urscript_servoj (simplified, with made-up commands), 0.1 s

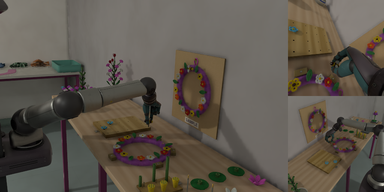R joints 71 65 89 76 -40 64 -43, 588 -167 92, 3 3 -100, 71 70 4, 12, tips 15 34 124, 23 59 126, 6 61 126, -10 43 56, -22 42 51. Torso joints 466. Base. Camera -92 -1206 557, 51 82 -26, 85 -52 3
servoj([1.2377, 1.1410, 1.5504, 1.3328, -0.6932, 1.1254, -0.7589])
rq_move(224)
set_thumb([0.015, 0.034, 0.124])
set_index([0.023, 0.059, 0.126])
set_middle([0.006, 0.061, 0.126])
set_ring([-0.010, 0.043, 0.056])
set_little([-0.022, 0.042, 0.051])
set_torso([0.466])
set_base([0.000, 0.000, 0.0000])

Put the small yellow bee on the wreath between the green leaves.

servoj([1.3405, 1.0579, 1.4775, 1.4160, -0.7521, 0.9123, -0.4737])
rq_move(255)
set_thumb([0.016, 0.049, 0.119])
set_index([0.022, 0.051, 0.123])
set_middle([0.006, 0.052, 0.122])
set_ring([-0.010, 0.042, 0.056])
set_little([-0.021, 0.042, 0.051])
set_base([0.000, 0.000, -0.0001])
